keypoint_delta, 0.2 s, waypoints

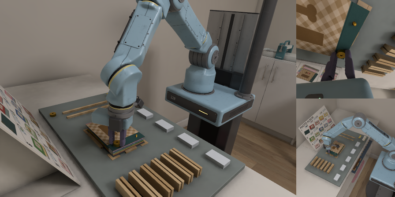R -55 354 477, 0 100 -1, 96 0 -27, 21. Base. Camera 410, 3 41 91, 100 -6 0

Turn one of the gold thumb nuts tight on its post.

R497500494515500514484500489
